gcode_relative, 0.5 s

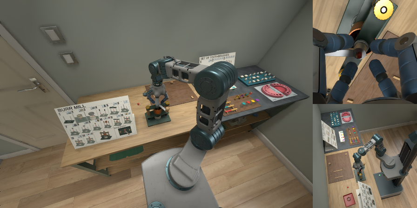R 477 12 1016, 0 0 -100, 96 -28 0, 40, tips 0 -36 156, 24 0 156, 0 23 156, -31 0 156. Base. Head -15 50. Camera 15 143 1562, 62 -17 -76, -26 -97 0

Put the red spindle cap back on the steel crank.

G91 G1 X57.0 Y41.4 Z23.6 A0.2 B-0.1 C-13.7 S55.4
M100 (thumb) 0.0 3.4 0.6
M100 (index) 2.0 0.0 1.1
M100 (middle) 0.0 2.0 1.1
M100 (ring) 1.4 0.0 0.3
